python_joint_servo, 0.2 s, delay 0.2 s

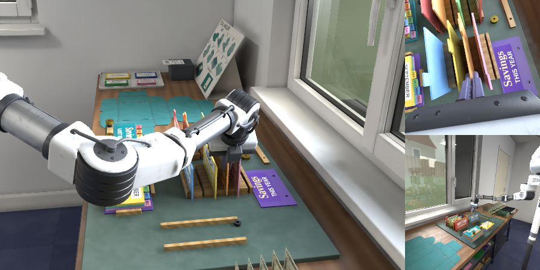R joints 43 71 -86 89 92 -72 -47, 793 132 100, 1 50 -87, 100 -1 0, 3. Torso joints 671. Base. Camera 540 -859 627, 17 90 -40, 98 -18 2
arm.servo_j([0.758, 1.233, -1.503, 1.557, 1.608, -1.264, -0.829])
arm.gripper.move(0.003)
torso.move(0.671)
base.move(0.000, 0.000, 0.000)

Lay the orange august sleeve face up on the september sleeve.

arm.servo_j([0.750, 1.340, -1.413, 1.592, 1.713, -1.361, -0.766])
arm.gripper.move(0.000)
torso.move(0.672)
